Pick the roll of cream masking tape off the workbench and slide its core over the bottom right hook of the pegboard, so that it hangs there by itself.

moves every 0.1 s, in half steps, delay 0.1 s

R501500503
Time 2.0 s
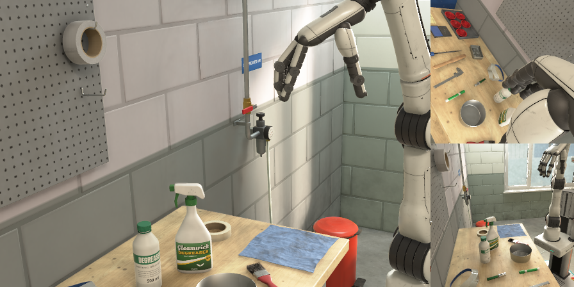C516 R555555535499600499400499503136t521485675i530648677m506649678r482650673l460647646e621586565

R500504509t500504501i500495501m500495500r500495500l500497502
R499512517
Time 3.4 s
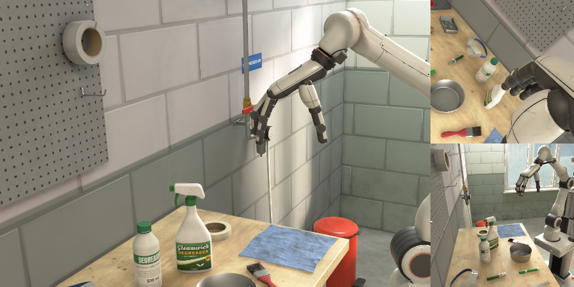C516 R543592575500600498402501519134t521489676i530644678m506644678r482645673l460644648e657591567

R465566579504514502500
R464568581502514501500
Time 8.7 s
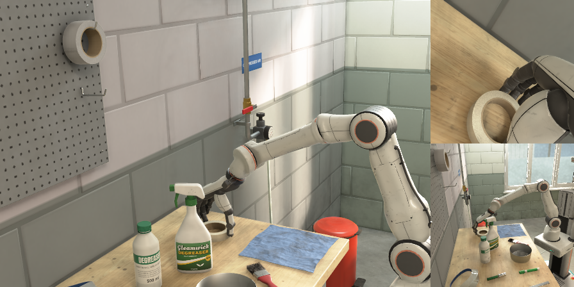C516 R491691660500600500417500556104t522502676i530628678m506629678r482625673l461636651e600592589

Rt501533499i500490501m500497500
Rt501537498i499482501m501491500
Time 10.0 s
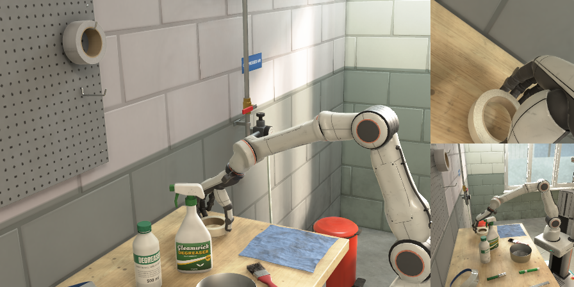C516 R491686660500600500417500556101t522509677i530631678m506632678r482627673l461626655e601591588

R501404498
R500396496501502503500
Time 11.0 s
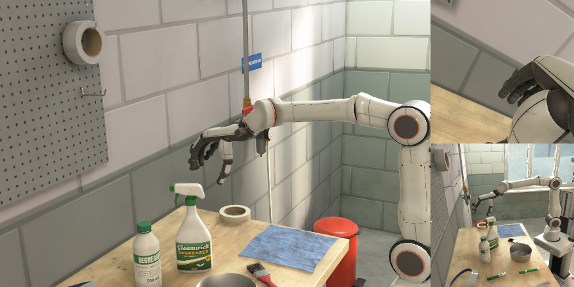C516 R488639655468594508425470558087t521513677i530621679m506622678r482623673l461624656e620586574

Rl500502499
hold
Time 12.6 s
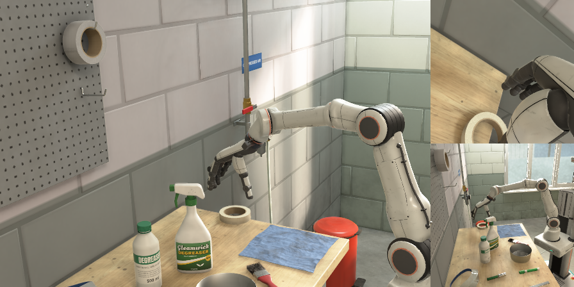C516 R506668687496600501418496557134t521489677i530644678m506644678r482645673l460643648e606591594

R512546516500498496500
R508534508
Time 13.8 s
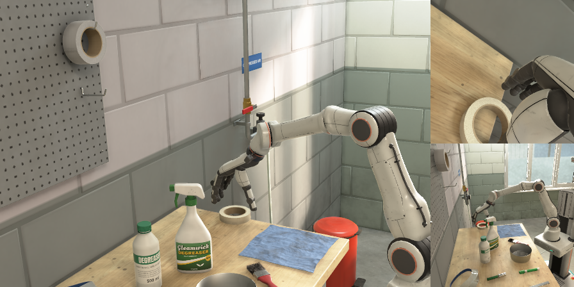C516 R509683692500600500417500555134t521489677i530644678m506644678r482645673l460643648e602594600

R503530499
R501522498
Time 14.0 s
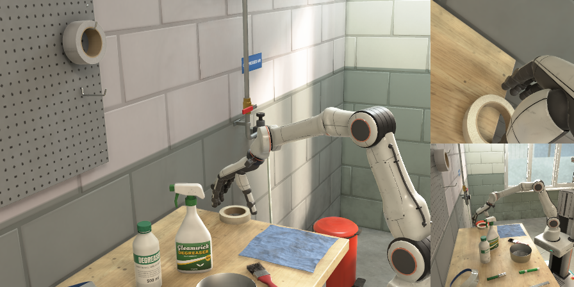C516 R509687692500600500417500555134t521489677i530644678m506644678r482645673l460643648e602594600

R502516496
R501510498
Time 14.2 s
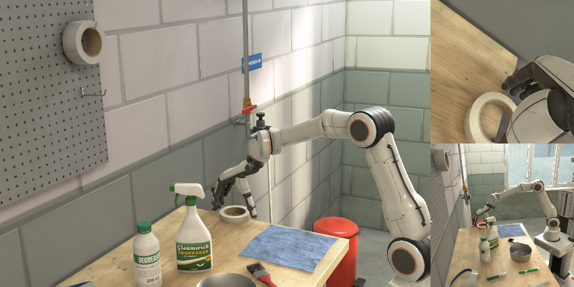C516 R509689692500600500417500555134t521489677i530644678m506644678r482645673l460643648e602595601

hold
R501500498
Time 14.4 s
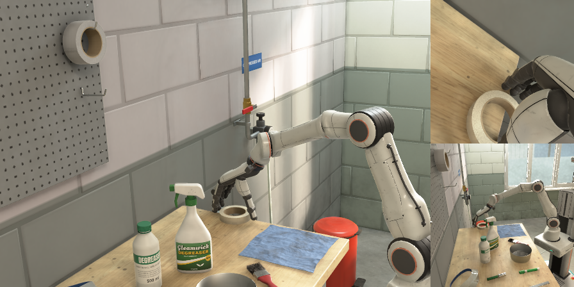C516 R509691692500600500417500555134t521489677i530644678m506644678r482645673l460643648e601595601

Rt500502500i500497500m500497500r500498500l500501499
Rt500508500i500491500m500491500r500492500l500497502
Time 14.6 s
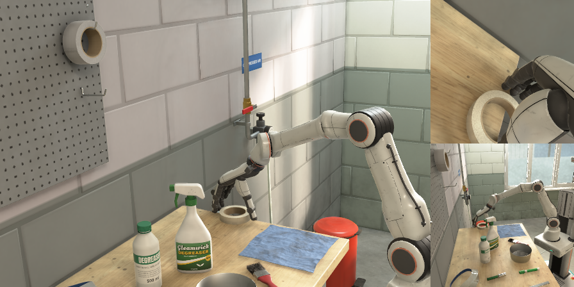C516 R509691692500600500417500555134t521489677i530644678m506644678r482645673l460643648e601595601

Rt500512500i500488500m500487500r500489500l500495503
Rt500511500i500488500m500487500r500489500
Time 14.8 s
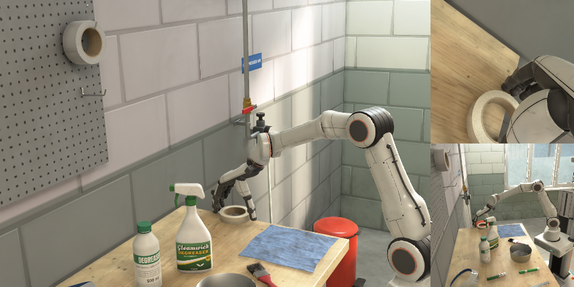C516 R509691692500600500417500555127t521492677i530640678m506641678r482642673l460643648e601595601

Rt500511500i500488500m500488500r500489500l501495503
Rt500507500i500496500m500496500r500492500l501492503
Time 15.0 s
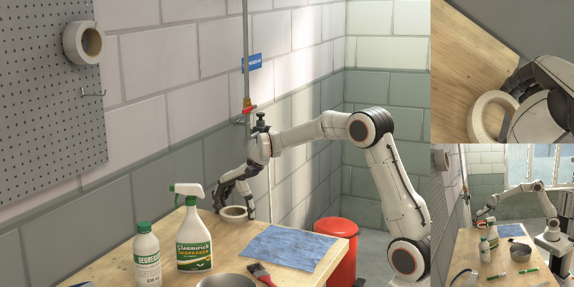C516 R509691692500600500417500555110t521500677i530631678m506632678r482634673l460639650e601595601

Rt500512501i500497501l500492503
Rt501525501i500491501m500495500
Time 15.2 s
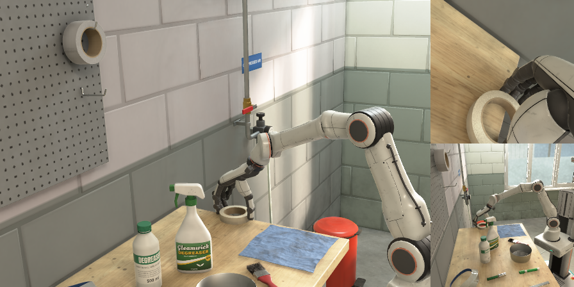C516 R509691692500600500417500555105t521501677i530627678m506629678r482628673l461635652e601595601

Rt501535499i500484501m500491500
Ri499482501m500489500
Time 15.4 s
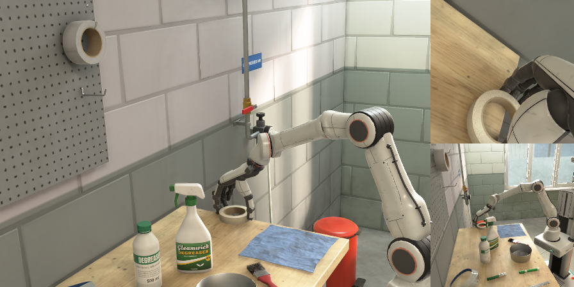C516 R509691692500600500417500555104t522504677i530629678m506631678r482626673l461630654e601595601

Ri499481500m500487499r500498500l501498501
Ri499480500
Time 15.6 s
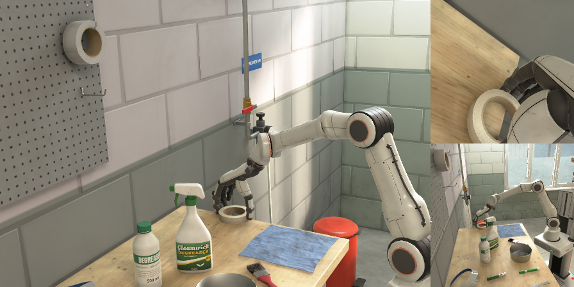C516 R509691692500600500417500555103t522506677i530630678m506631678r482626673l460629654e601595601

hold
R503496499t501532498
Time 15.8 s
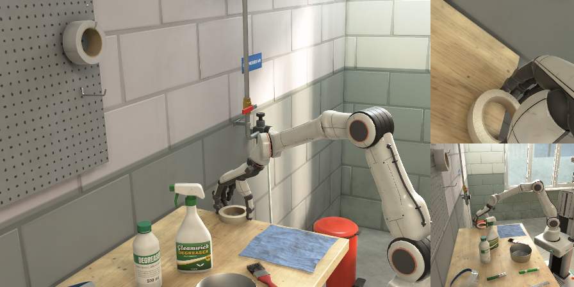C516 R509691692500600500417500555103t522506677i530629678m505631678r482625673l461628655e601595601

R503482499
R501466498
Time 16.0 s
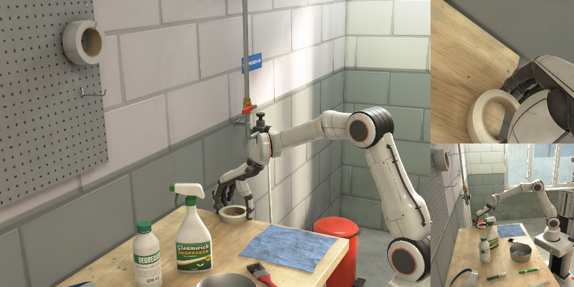C516 R509691692500600500417500555103t522506677i530629678m505631678r482625673l461627655e601595601

R498446499
R496430498
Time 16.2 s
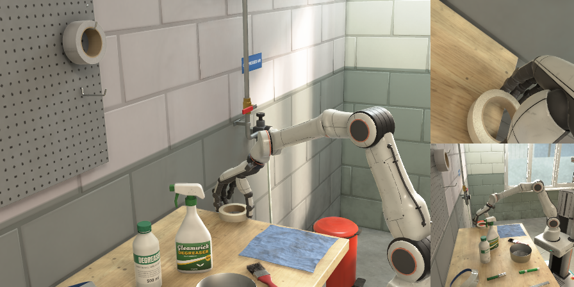C516 R509688692500600500417500555103t522506677i530629678m505631678r482625673l461627655e602595600

R492412499
R484404493
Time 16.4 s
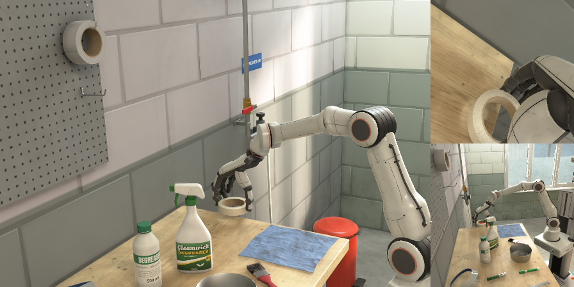C516 R509681692500600500417500555103t522506677i530629678m505631678r482625673l461627655e603594599

R470404478503500503500
R460410463505502509500
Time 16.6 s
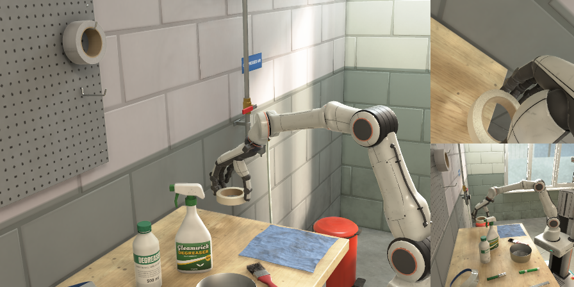C516 R507670691500600500417500555103t522506677i530629678m505631678r482624673l461627655e603593598

R455422449507502518500
R453432438508504527500
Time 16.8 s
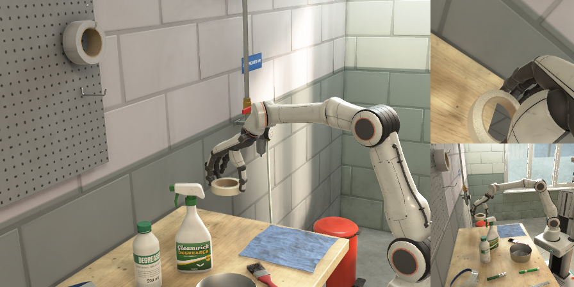C516 R503661688497600502417496556103t522506677i530629678m505631678r482624673l461627655e604592595

R457440433508506532500
R460444432509506534500
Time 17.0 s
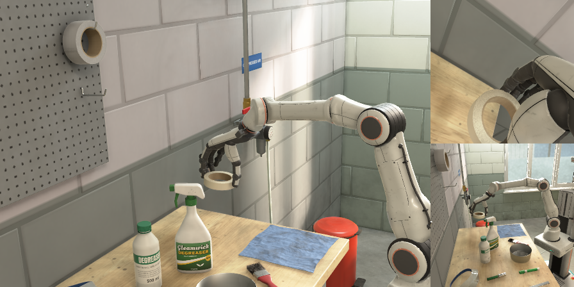C516 R497653681487599505419486557103t522506677i530629678m505631678r482624673l461627655e607590590

R464446434508506536500
R466448433506506536500
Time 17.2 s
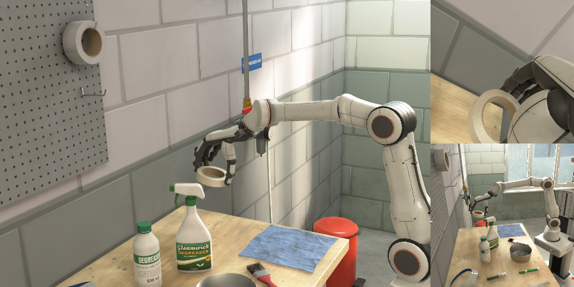C516 R491647674475596509423474558103t522506677i530629678m505631678r482624673l461627655e612588583

R466448434506506536500
R466448434506504536500
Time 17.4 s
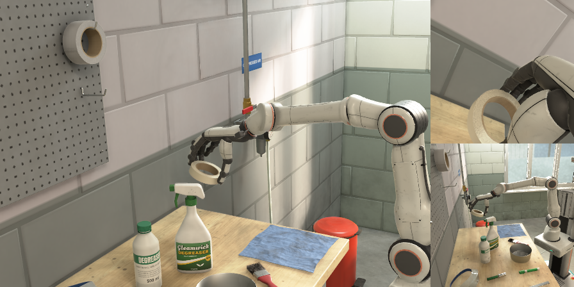C516 R487641667462592512429462559103t522506677i530629678m505631678r482624673l461627655e617586578

R466446434504504537500
R466446434504506537500t500532498m501487499
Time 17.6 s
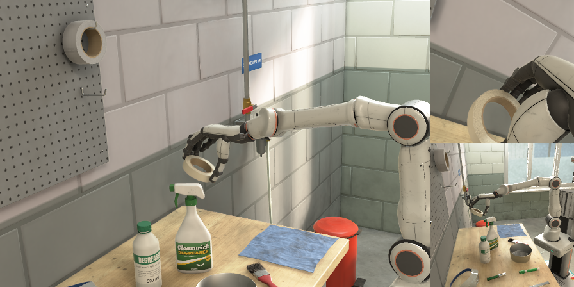C516 R483637662453587515434454559103t522506677i530629678m505631678r482624673l461627655e621586574

R464446434502506536500
R463442431502506536500
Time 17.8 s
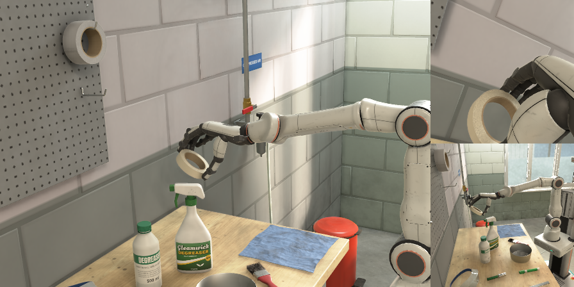C516 R478629653439577518445442560103t521506677i530629678m505631678r482624673l461627655e624585571

R463440431502506536500
R462438428500508535500
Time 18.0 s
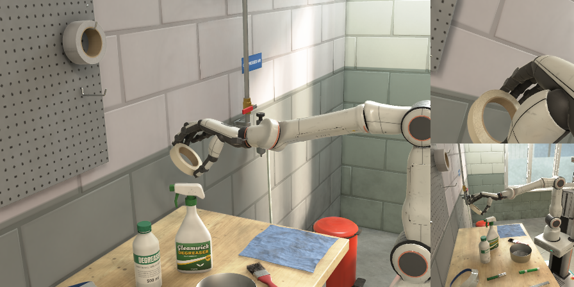C516 R473623646430568521455435561103t521506677i530629678m506631678r482624673l461627655e626585570

R459438429498508534500
R458436431500508535500
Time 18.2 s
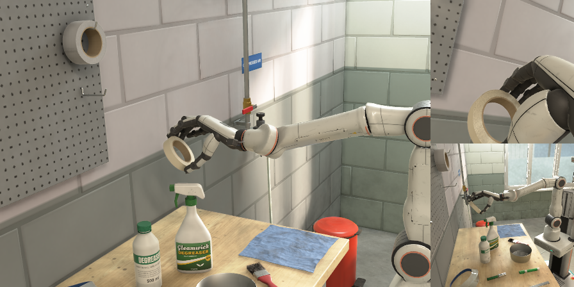C516 R469615639422558523466429562103t520506677i530629678m506631678r482624673l461627655e627585569

R456434430500508535500
R457434433498510534500
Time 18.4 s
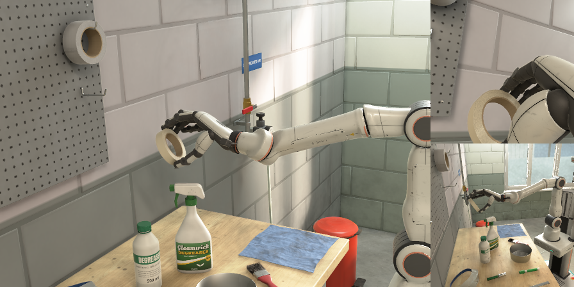C516 R464608631416547526478426563103t520506677i530629678m506631678r482624673l461627655e625585570

R456434432496512533500
R454432431496514533500
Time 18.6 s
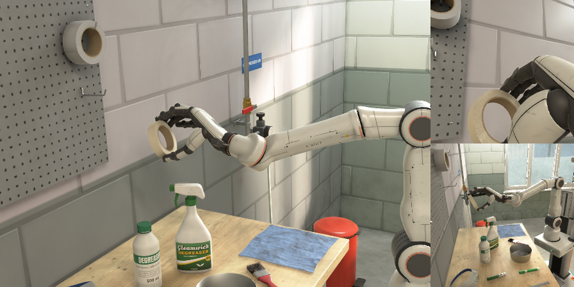C516 R459600624412536529490424565103t520506677i530629678m506631678r482624673l461627655e621585570

R452432435497516531500
R451432437497516531500
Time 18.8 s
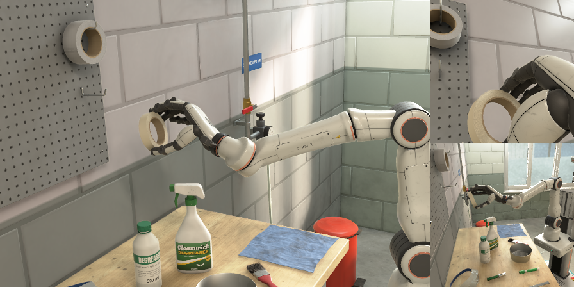C516 R454593616410526534504425566103t520506677i530629678m506631678r482624673l461627655e614586570

R448432440498518530500
R448432444497518527500
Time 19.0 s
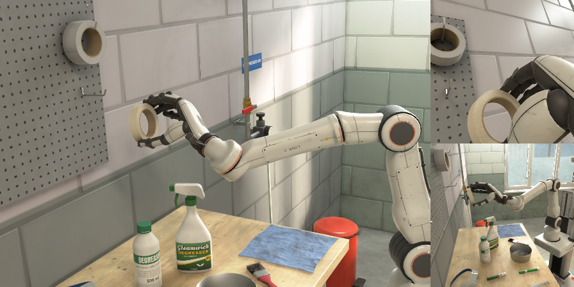C516 R449585610410516540517427567103t520506677i530629678m506631678r482624673l461627655e605588569

R449440451497514523500
R454448465497508516500
